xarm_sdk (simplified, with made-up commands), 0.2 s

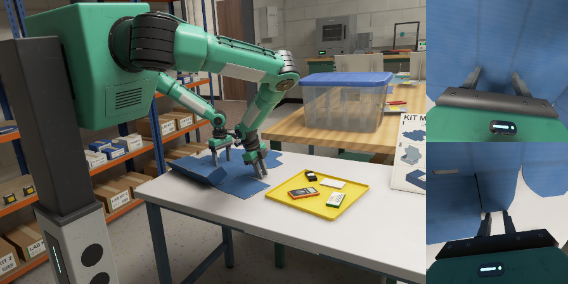R 604 -174 17, 16 -22 -96, 99 1 16, 26. L 640 75 15, 0 1 -100, -99 16 0, 70. Base. Camera -438 -880 590, 70 65 -31, 65 -75 -9
right.set_servo_cartesian([604.0, -174.4, 17.4, 170.4, 12.8, 88.2])
right.set_gripper_position(202)
left.set_servo_cartesian([639.5, 74.7, 14.9, -179.9, 0.3, -98.9])
left.set_gripper_position(544)
base.move(0.0, 0.0, 0.0)

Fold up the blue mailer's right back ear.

right.set_servo_cartesian([602.3, -167.9, 16.3, 170.5, 12.0, 82.2])
right.set_gripper_position(201)
left.set_servo_cartesian([638.8, 74.2, 7.1, -179.6, 0.1, -98.9])
left.set_gripper_position(541)
base.move(0.0, -0.1, 0.0)
